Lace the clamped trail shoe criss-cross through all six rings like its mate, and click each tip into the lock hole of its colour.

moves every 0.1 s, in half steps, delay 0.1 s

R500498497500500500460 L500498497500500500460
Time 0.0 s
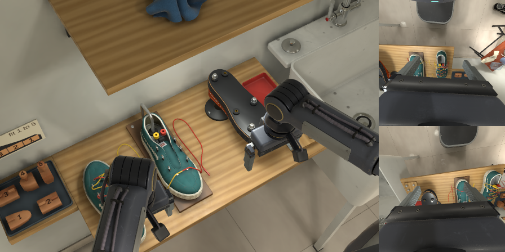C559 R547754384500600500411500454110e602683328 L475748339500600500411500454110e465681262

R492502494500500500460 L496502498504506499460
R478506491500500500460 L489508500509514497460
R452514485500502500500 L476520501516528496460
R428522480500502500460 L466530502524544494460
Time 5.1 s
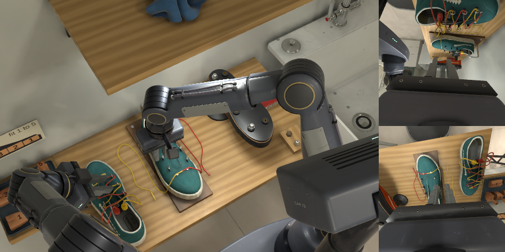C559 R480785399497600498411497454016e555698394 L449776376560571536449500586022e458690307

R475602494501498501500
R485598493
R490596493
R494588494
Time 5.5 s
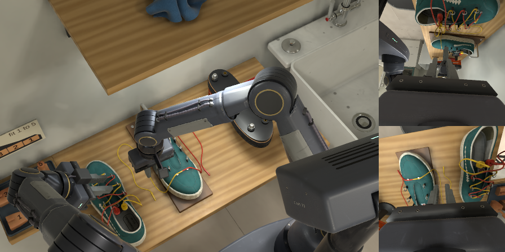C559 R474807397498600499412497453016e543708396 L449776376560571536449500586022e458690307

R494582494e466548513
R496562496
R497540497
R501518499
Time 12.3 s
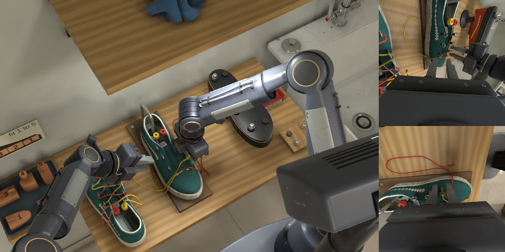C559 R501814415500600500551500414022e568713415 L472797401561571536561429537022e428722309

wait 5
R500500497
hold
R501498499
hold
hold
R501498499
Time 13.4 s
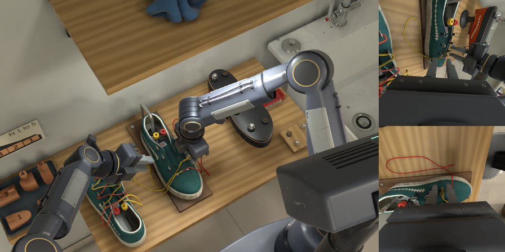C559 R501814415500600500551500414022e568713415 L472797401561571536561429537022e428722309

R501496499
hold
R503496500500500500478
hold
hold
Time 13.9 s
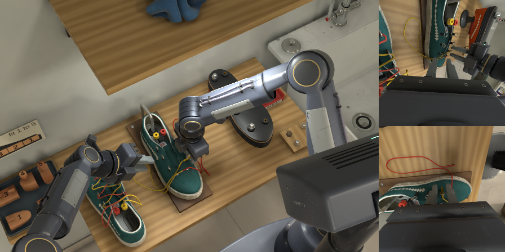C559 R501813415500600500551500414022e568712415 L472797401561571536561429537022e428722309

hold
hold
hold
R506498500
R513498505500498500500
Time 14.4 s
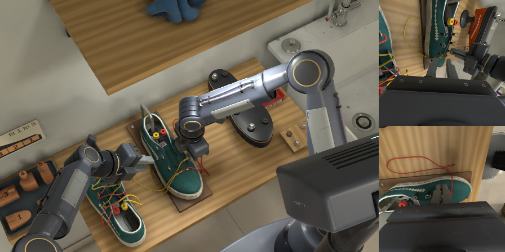C559 R502813415500600500551500414004e568712415 L472797401561571536561429537022e428722309

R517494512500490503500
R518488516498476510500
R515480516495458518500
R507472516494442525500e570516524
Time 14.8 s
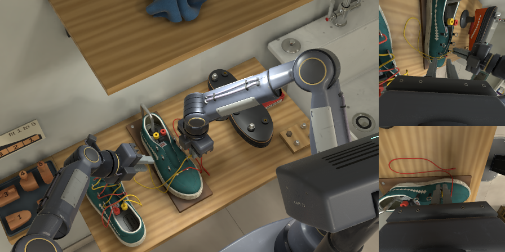C559 R504812417497600499559501419005e573712416 L472797401561571536561429537022e428722309

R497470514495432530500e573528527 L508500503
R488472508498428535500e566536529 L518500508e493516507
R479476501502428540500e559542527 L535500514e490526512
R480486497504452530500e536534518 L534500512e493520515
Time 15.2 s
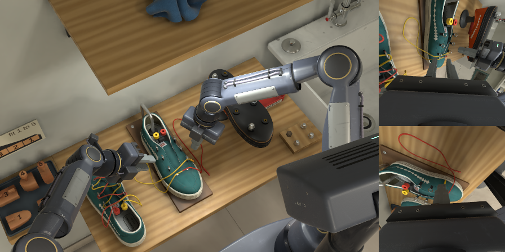C559 R504806420478597490588515454000e588717421 L474797402561571536561429537022e428723310

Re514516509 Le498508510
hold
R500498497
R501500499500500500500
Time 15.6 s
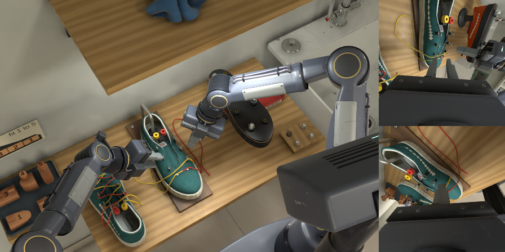C559 R501805420468594486592528474000e592720423 L478797404561571536561430537022e427725312

R503498500497506500512 L496498496
R503496500493520498500 L485498493e489518486
R503494500485540495500 L476496490e484530480
R503492497475562491500 L473498487e482534476
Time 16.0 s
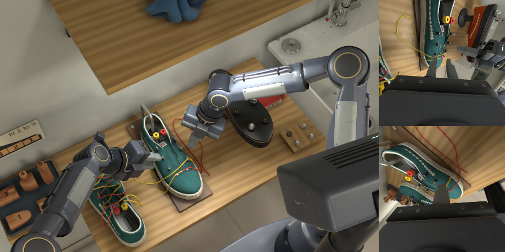C559 R501805420468593485591526467000e593720423 L476797403560571536561430537022e426726310

R504490499469578488500 L479498490e486526480
R503490500466586488500 L489498494e494512494
R504490502465590489500
R506490500464590488500
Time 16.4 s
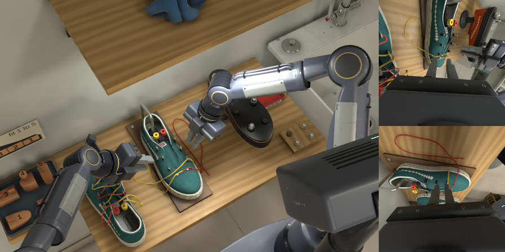C559 R501803420466593483562508422012e592715420 L472797401561571536561429537022e424731306

R507490499462590486500
R507492499462588486500
R509496497462586486500
R510498499459588486500
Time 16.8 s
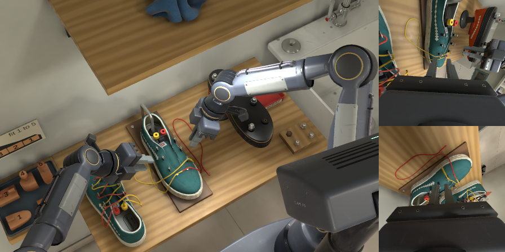C559 R502801420463591482508483402012e591709416 L472797401561571536561429537022e424731307

R510500499458588485500
R510500499459586483500
R510498496458586482500
R513498496457586483500
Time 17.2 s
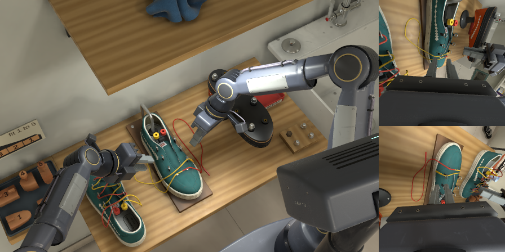C559 R504801420460589479440458432012e590705412 L472797401561571536561429537022e424731307

R511498497457586483500e497490491
R511500497455586482500e495492491
R510500499457582481500e492490488
R511500497455584479500
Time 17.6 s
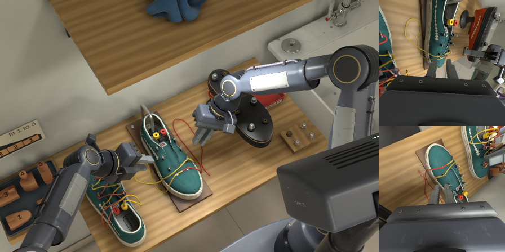C559 R506801420458587476410456497012e589702409 L472797401561571536561429537022e424731307

R510498496455584479500
R511500497454582480500
R509510497459574483500
R504524496466560485500
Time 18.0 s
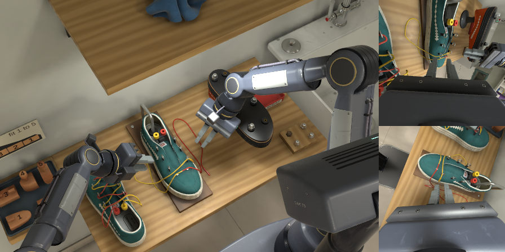C559 R508802420455586474424479561012e586700406 L472797401561571536561429537022e424731307

R497544494478540491500
R493564493489522494500
R492564491496508498500
R493548493
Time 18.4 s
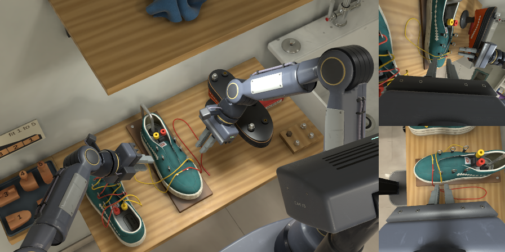C559 R508811419453584474447497585012e582703410 L472797401561571536561429537022e424731307

R497528497
hold
R501502499
hold
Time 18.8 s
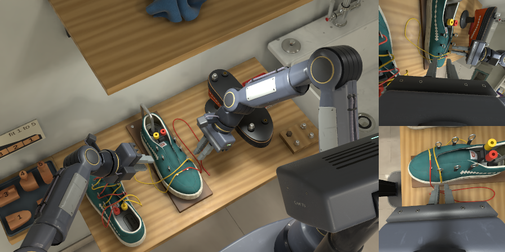C559 R507818418453584473448498585012e580708414 L472797401561571536561429537022e424731307

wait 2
R497504497
R493512493
R489518491
R489522491499500499500
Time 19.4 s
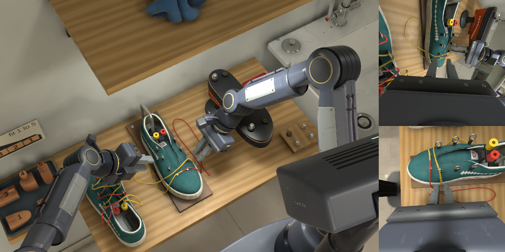C559 R506819418453584474448497585012e579708414 L472797401561571536561429537022e424731307

R492516494
R496510496
hold
hold
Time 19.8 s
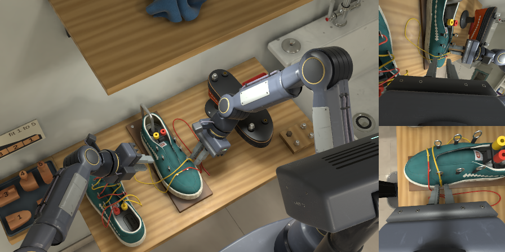C559 R504823417454584473447498585012e576711416 L472797401561571536561429537022e424731307

R500500497500500500488
hold
hold
hold
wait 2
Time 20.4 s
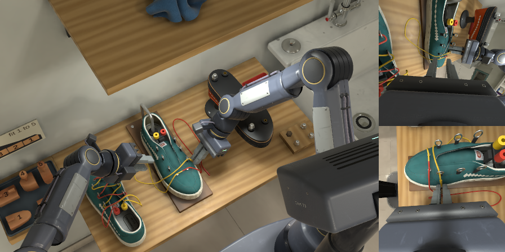C559 R504823416454584473447499585004e576711416 L472797401561571536561429537022e424731307

R501496499
R504492502
R508486503
R510484504
R508488503
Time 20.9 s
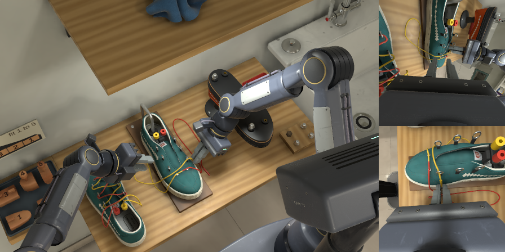C559 R504822417454584473447498585004e577710415 L472797401561571536561429537022e424731307

hold
hold
hold
R500492503507496504500 L517500506500500500492e496512507
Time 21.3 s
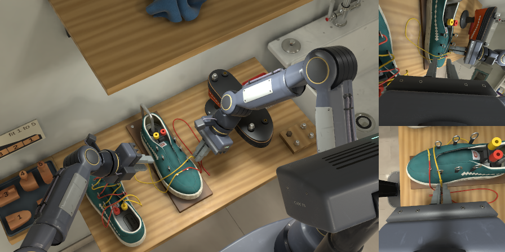C559 R505820417454584473447498585004e578709414 L472797401561571536561429537022e424731307

R498484507517490509500 L535500514e495518518
R495474513528480515500 L557500523
R494466517536472521500 L570500527
R492458524546466525500 L564500524
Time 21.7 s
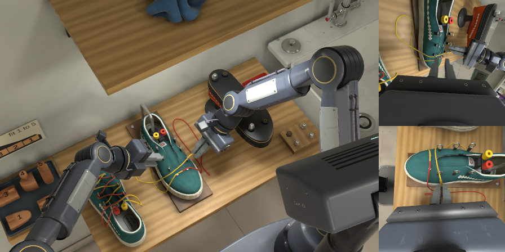C559 R504816420450584480440482578004e581707413 L480797405561571536561429537014e423733310

R492454524550464527500 L546498517
R487454521553464524500 L522498506503500500500
R483456517555466523500
R473462506558466520500
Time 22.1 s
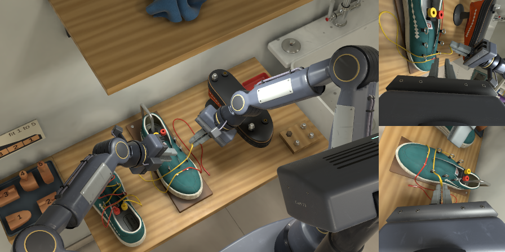C559 R502807425438578496430446547004e591705412 L488797408561571537561429536014e426731317

R466468496559466518500
R461476485558468517500
R461482479558472514500
R461488474558474511500e446490493
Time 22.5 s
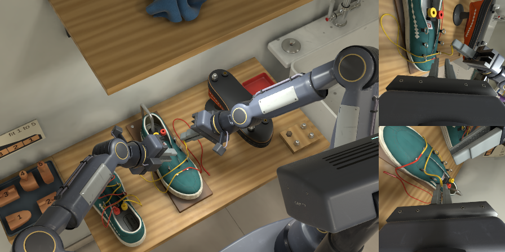C559 R494801424427568512432427501004e593706412 L488797408561570537561429536014e425732317

R468494472551478510500e439490491 L501500499
R478498477539484507500e449496493 L504504502
R486500483527490505500e465500495 L510508504
R495500491513494502500 L515512507
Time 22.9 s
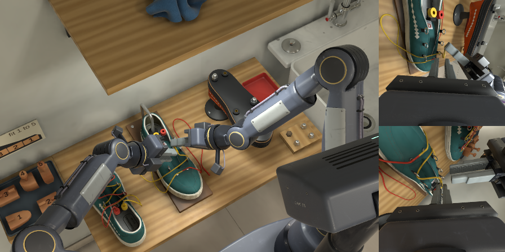C559 R488800419421558522438428467004e582704411 L489798409561570537561429536014e425732318

L518516508
R503498500500500500500 L515516507
R501498499 L513510505
L506504500
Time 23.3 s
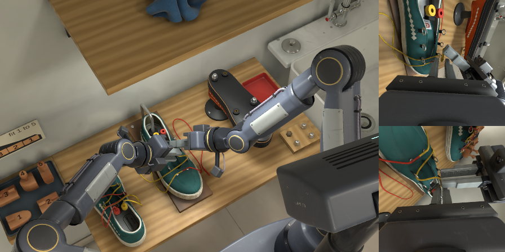C559 R488800418421557522439429464004e580704410 L492801410561570537561429536014e426733321

hold
hold
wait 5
L500500500
hold
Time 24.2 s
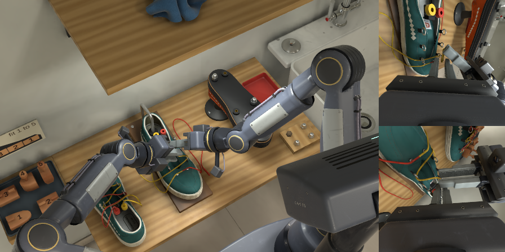C559 R487800418421557522439429464004e580704410 L492802410561570537561429536014e426733322

L500498500
L500498500500500500486
hold
hold
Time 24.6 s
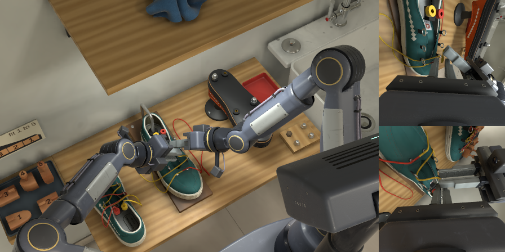C559 R488800418421557522439429464004e580704410 L492802411561570537561429536014e426734322

hold
hold
hold
R501498499501500501518
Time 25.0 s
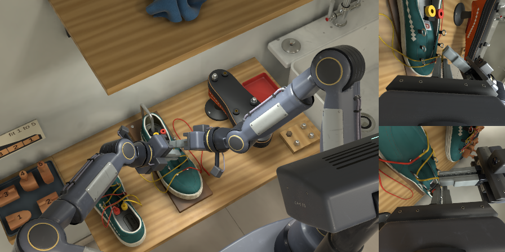C559 R487801418421557522439429464004e580704410 L492802411561570537561429536004e426734322

hold
hold
hold
hold
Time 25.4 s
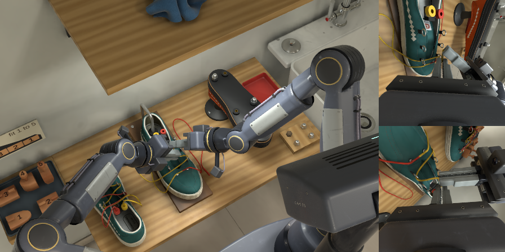C559 R487801418420556522440429463008e580704410 L492802411561570537561429536004e426734322

hold
R504498499501500499500
R510492499504496499500
R518484499510490496500 L500498500499498501500
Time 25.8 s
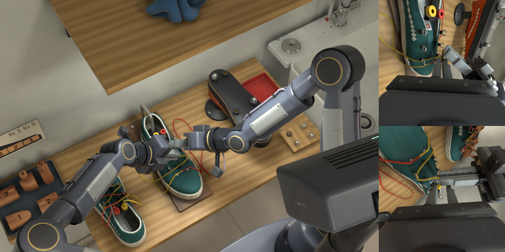C559 R488800418421557523439430463022e580704410 L492802411561570537561429536004e426734322

R525476503524472491500 L501498501493492501500
R528470506543454484500 L500500503489482503500
R528470515556438480500 L501500507479468504500
R525470518564426478500 L498502510469454505500
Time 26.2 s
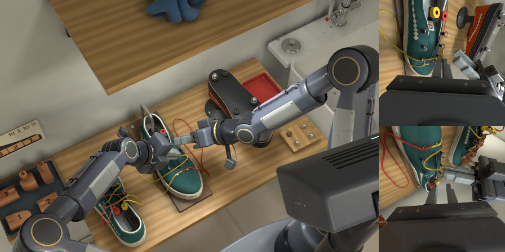C559 R493795419421559516447446434022e588700407 L491802411556574538558432546004e428730323

R523474525564428480500 L500502511464448506500
R521474522558434486500e601584551 L500502511466450508500
R519472520558430492500e594604552 L497502511463448508500
R521470522562422493500e577616549 L497502511460444508500
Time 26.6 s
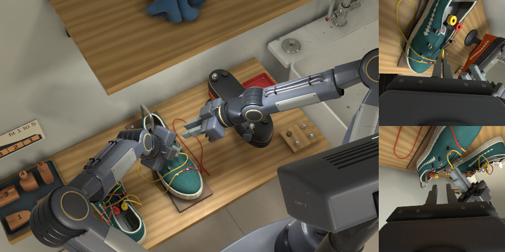C559 R497790424424565504487490401022e608711414 L491803414539585535537451579004e440714330

R522468523565416496500 L495502513459438509500
R521468522564414497500 L497502511459438509500
R518476519562412502500 L496504510462438509500
R515488513562410507500 L497510508463438510500
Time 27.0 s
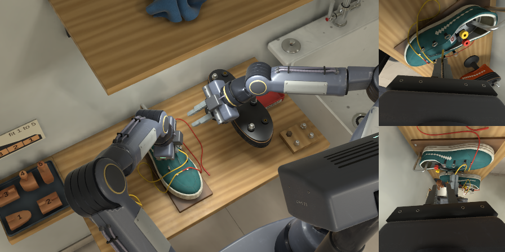C559 R502783430429569489545534418022e621734422 L490804417521595521499479598004e456705341

R510506507562410513500 L498518504466440513500
R506524503560410517500 L499524501473444518500
R501536499556410521500e475592521 L500526500481454518500
R499538496552416522500e471582516 L499520499488468514500
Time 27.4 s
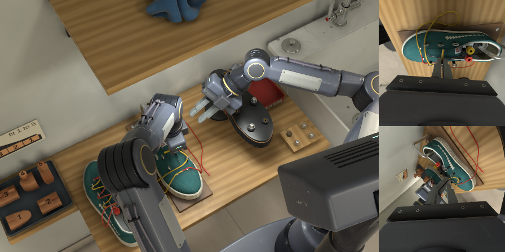C559 R504786432434570474575564482022e619751427 L490808418505600504459498591004e470705352

R499534496543430519500e471562511 L499512499493482507500e517508515
R499524496531450515500 L499502496497492503500
R499512496520470509500
R499504496
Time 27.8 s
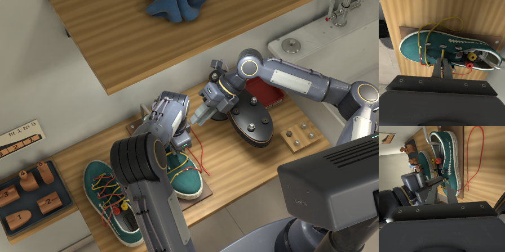C559 R504793431439570464562571533022e614765430 L490810418500600500448500585004e475706356

R500500497
R500500497500500500500
R500498497
hold
hold
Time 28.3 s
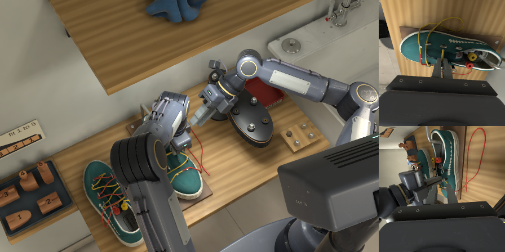C559 R504793431439571464560571537022e613766430 L490810418500600500448500586004e475706356

hold
R497498497
L499500496
hold
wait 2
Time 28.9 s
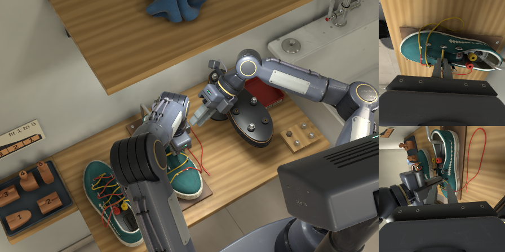C559 R504793431439571464561571537022e613766430 L490810418500600500448500586004e475706355

L497498497
L493498496
L487500493501500499500
L485500490
L482498487501502499500
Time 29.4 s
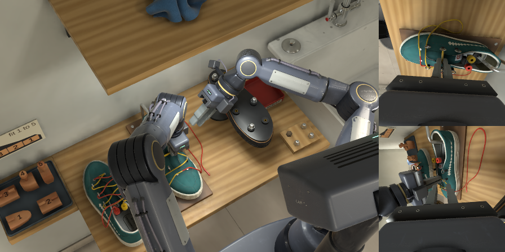C559 R504793431439571464561571537022e613766430 L488810418500600500448500585004e474706355

L483498485
L486498488
L490498493500500500518
hold
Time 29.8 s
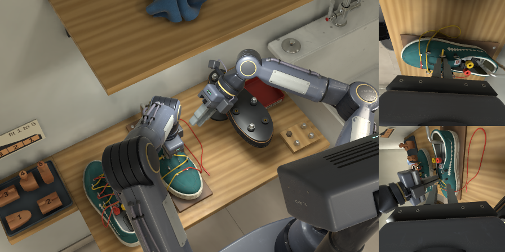C559 R504793431439571464561571537022e613766430 L485810416501600501449500586004e472705353

hold
hold
hold
hold
hold
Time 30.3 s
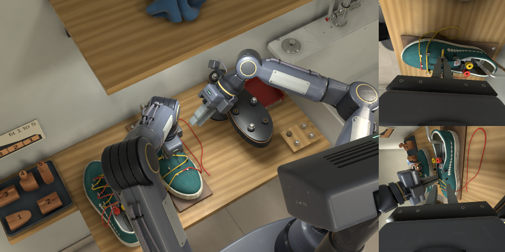C559 R504793431439571464561571537022e613766430 L484810415501600501449500586008e472705353

hold
L499500496
L494500494
L488500490
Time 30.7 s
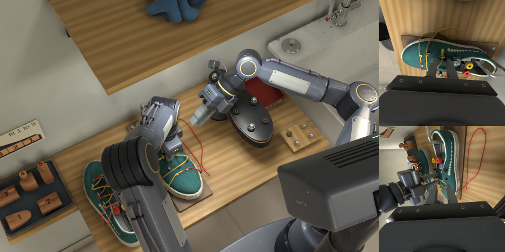C559 R504793431439571464561571537022e613766430 L484810415501600501449500586022e472705353

L478502485
L472504482499498501500
L476504484
L485502487
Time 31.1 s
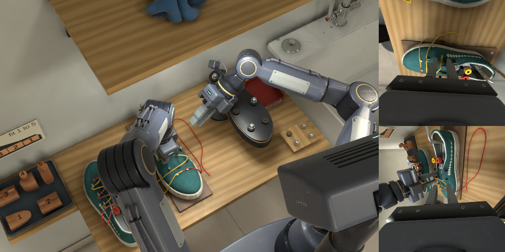C559 R504793431439571464561571537022e613766430 L480811413500600500448500586022e470705351

L492500491
hold
hold
L500500497500500500478
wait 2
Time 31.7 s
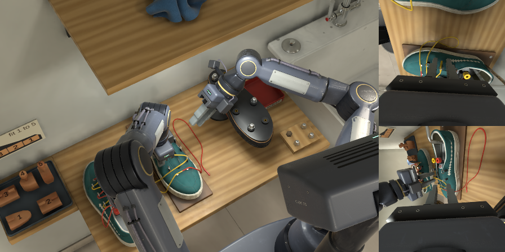C559 R504793431439571464561571537022e613766430 L478812411500600500448500586022e469704350

hold
hold
hold
L499498499
L492498494500502500500
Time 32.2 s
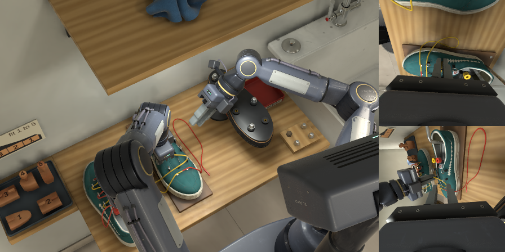C559 R504793431439571464561571537022e613766430 L478812411500600500448500586004e469704350

L486498491501506499500
L479492490507516496500
L476484492512532492500
L479474498517550486500
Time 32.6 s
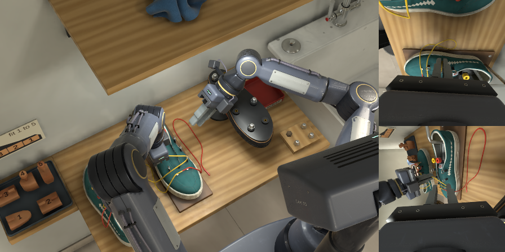C559 R504793431439571464561571537022e613766430 L475811410502600503456498590004e466704348

R499498496 L486466505522566482500
R490500490 L494464511526570481500
R479502481 L502468517533572482500
R463504467 L514478523540570484500
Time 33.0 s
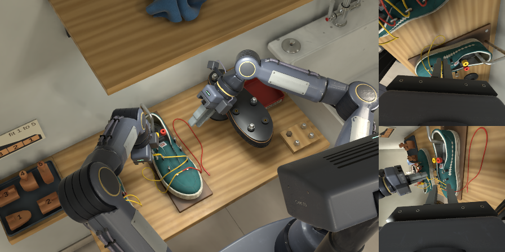C559 R502793430439571464561571537022e613766430 L472804412519597514500486599004e454705339

R450506456 L525484526546568487500
R446510455 L530488529548564487500
R450512459e453508509 L533490532551564487500
R461518468 L532492530551562487500
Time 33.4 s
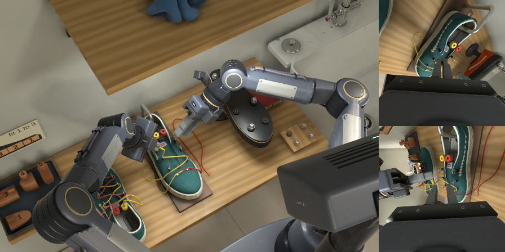C559 R492795422440571464561570537022e606764432 L478801418539587531542453578004e441714332

R471520478 L530492529547558488500
R483516485 L524492522536544491500
R490510493 L517494512524530494500
R496504496 L510496504
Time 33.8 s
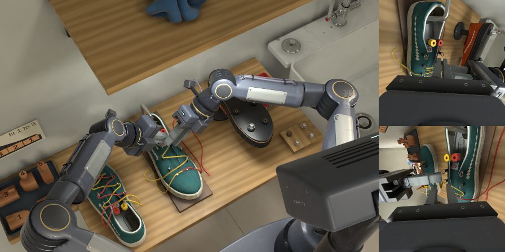C559 R486799418439571464561571537022e600767433 L483800424558572537560431541004e430731330

R500500497 L503498500504504499500
hold
L501500499
hold
